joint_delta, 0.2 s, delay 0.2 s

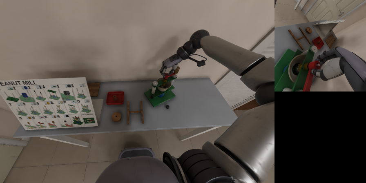R joints 130 55 53 85 -35 -76 -77, 492 -196 211, 6 -3 -100, -7 100 -3, 15, tips 12 24 104, 20 53 105, 5 51 105, -8 36 47. Torso joints 757. Base. Head -4 54. Camera 124 -7 571, 59 -4 -81, -7 -100 0

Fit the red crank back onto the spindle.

R495503496507496510496486t501511497i499493498m500496498r500500500 B500500500
